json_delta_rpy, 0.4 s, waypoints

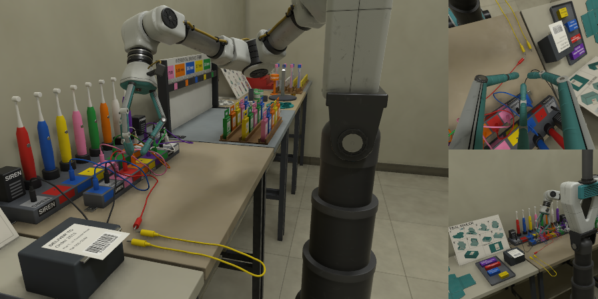R 458 -16 148, -12 47 -87, 83 53 17, 22, tips 0 -18 200, 15 9 199, -15 9 199. Base. Camera 45 644 391, 28 -91 -31, -96 -29 -1

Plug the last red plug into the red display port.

{"arm": {"position": {"x": -31.0, "y": 49.7, "z": -102.2}, "rotation": {"roll": 9.7, "pitch": -3.6, "yaw": 6.2}, "thumb": {"thumb_x": 0.0, "thumb_y": -0.5, "thumb_z": 0.0}, "index": {"index_x": -0.1, "index_y": 0.0, "index_z": 0.1}, "middle": {"middle_x": 0.1, "middle_y": 0.1, "middle_z": -0.2}}, "base": {"forward": 0.0, "left": 0.1, "turn_left": 0.0}}
